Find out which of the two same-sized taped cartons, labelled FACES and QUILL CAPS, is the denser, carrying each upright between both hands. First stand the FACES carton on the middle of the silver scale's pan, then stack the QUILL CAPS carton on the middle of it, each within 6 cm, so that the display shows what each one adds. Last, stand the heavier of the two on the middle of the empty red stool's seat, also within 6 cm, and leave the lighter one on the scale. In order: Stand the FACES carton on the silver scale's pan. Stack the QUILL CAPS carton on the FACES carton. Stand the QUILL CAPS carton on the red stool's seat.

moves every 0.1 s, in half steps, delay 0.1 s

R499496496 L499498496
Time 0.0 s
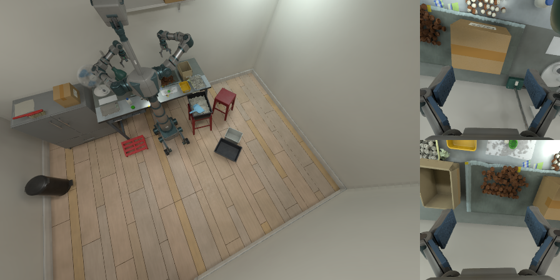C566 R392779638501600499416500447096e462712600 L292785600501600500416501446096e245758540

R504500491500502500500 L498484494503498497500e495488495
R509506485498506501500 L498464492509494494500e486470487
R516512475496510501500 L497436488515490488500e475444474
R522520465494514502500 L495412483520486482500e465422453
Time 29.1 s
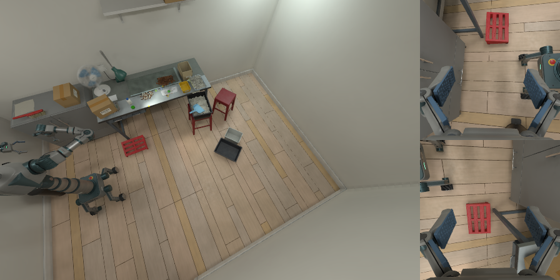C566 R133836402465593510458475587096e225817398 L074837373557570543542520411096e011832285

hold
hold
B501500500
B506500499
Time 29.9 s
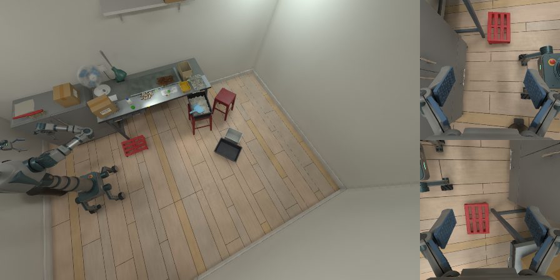C566 R130836410465593510459475588096e222817406 L071837382557570542541520411096e006832295

B548499491
B554499490
B560499489
B564498488
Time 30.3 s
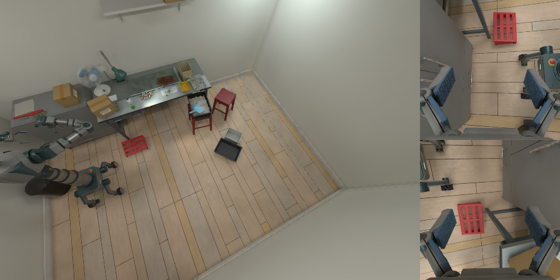C566 R123836431466593511462475589096e215817424 L064837405558570540538520410096e000832320

B567498487
B569498487
B570499487
B569499487
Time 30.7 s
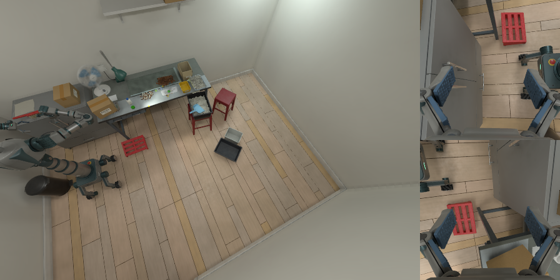C566 R116836459466593513465475590096e207817448 L056837435560570538535520408096e000832352

B568499488
B565498488
B561498489
B555499490
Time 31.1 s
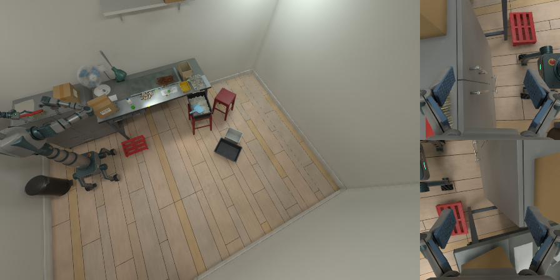C566 R110836485467593514469475592096e201817471 L048837464561570536531520407096e000831383

B549499491
B542499492
B534500493
B526500495
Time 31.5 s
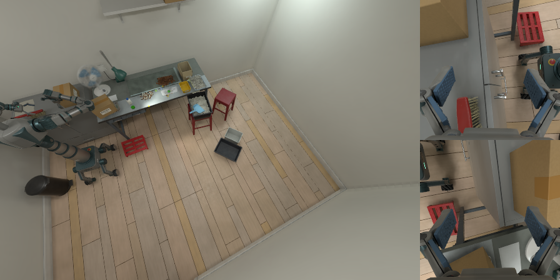C566 R107836503467593514471476592096e197817486 L045837483562570534529520406096e000831404

B517500497
B508500499
hold
hold
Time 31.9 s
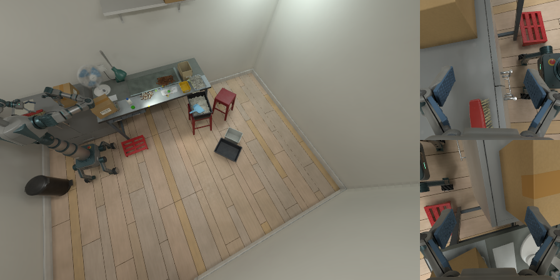C566 R106836507467593515471475593096e196817490 L044837487562570534528520406096e000831409

hold
hold
hold
hold
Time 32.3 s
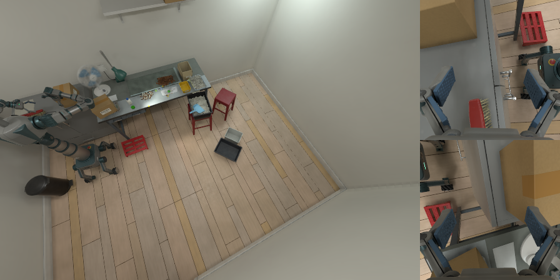C566 R106836507467593515471475593096e196817490 L044837487562570534528520406096e000832409

hold
R512490515 L503502510
R526484535500498500500 L504508524500498500500
R540480558500496500500 L509514541500496500500
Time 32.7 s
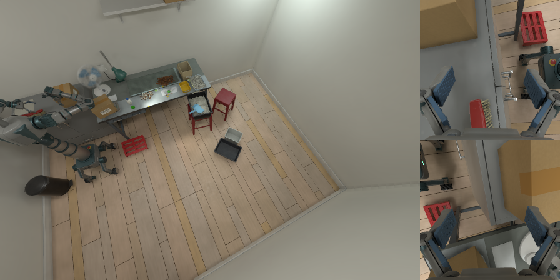C566 R108835510467593514471475592096e198816489 L044838490562570534529520406096e000832411

R549482576500496500500 L510520555500494500500
R551492586500496500500 L511524565500494500500
R548506589502494499500 L512526571502494499500
R538520589502494499500 L511526574502494499500
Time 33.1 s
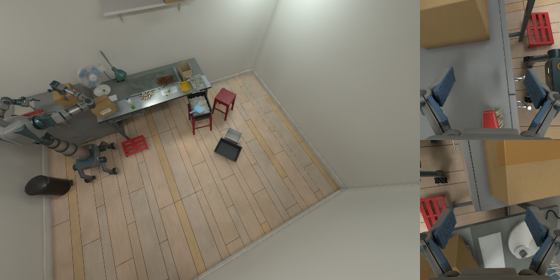C566 R118834529466593513467476591096e201814487 L046844504561570536532519407096e000835420

R527532588502494499500 L511528576502492501500
R510544586502494499500 L511528576501492502500
R494552582502496499500 L511528576500492500500
R477556578504496499500 L511526576502492499500
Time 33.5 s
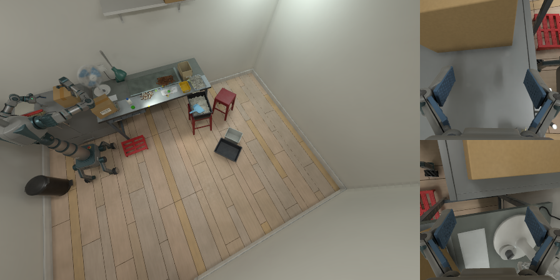C566 R121843548466593511463476590096e195816490 L049851521559571539537519409096e000837431

R464554569504496499500 L512526569
R458544554502496499500 L508518556502494501500
R459530540502496499500 L504512540
R463518526 L503506526502496499500
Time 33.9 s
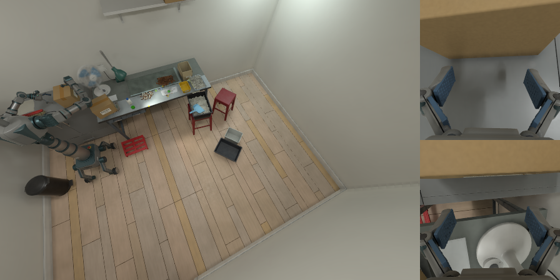C566 R114853561465593509460476588096e183820496 L051856534558571541539519410096e000837439

R471512516 L502504516502496499500
R483504506 L502500508
R494498500
R497496497502500499500
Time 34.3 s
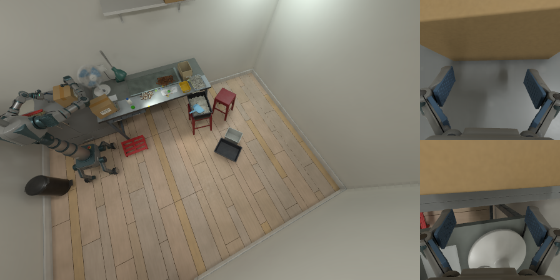C566 R110856564466593510459476588096e179820498 L051857537557570542541520411096e000837440

hold
L497498497
hold
hold
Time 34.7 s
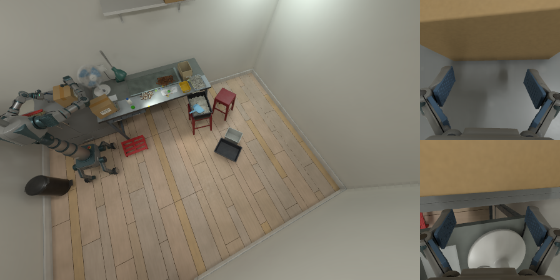C566 R110856564466593510459475588096e179820498 L051857537557570542541520411096e000837440

L497496497
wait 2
R499496496
hold
R490496494500500500494 L511496503500500500494
